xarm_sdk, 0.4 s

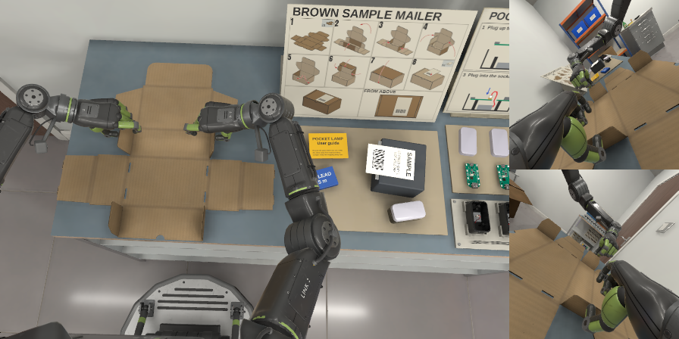R 556 -91 62, 2 39 -92, 2 92 39, 28, tips 16 17 106, 16 77 108, 6 43 74, -10 40 66, -21 39 60. L 558 102 63, 0 -40 -91, 1 91 -40, 28, tips 15 -17 106, 16 -78 107, 6 -43 74, -10 -40 66, -22 -39 60. Base. Camera 164 -228 1014, 31 1 -95, 3 -100 0
right.set_servo_cartesian([555.9, -91.1, 62.4, 157.0, 0.4, 178.6])
right.set_gripper_position(249)
right.move_thumb(15.7, 17.2, 106.4)
right.move_index(16.1, 77.4, 107.6)
right.move_middle(6.1, 43.2, 73.9)
right.move_ring(-9.8, 40.0, 65.8)
right.move_little(-21.3, 39.4, 59.7)
left.set_servo_cartesian([557.6, 101.6, 63.3, -156.1, 0.1, 179.5])
left.set_gripper_position(252)
left.move_thumb(15.4, -17.2, 106.4)
left.move_index(15.9, -77.9, 107.1)
left.move_middle(6.1, -43.4, 73.9)
left.move_ring(-9.7, -39.9, 66.3)
left.move_little(-21.6, -39.2, 59.5)
base.move(0.0, 0.0, 0.0)

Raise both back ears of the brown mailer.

right.set_servo_cartesian([555.6, -50.7, 55.1, 146.8, 0.1, 178.7])
right.set_gripper_position(259)
right.move_thumb(15.7, 16.2, 106.4)
right.move_middle(6.1, 43.3, 74.0)
right.move_ring(-9.9, 40.0, 65.9)
right.move_little(-21.0, 39.4, 59.9)
left.set_servo_cartesian([555.7, 62.2, 56.3, -145.9, -0.2, 179.3])
left.set_gripper_position(255)
left.move_thumb(15.3, -16.4, 106.4)
left.move_index(15.8, -77.9, 107.1)
left.move_middle(6.1, -43.4, 74.0)
left.move_ring(-9.8, -39.9, 66.3)
left.move_little(-21.5, -39.2, 59.6)
base.move(0.0, -0.1, 0.0)
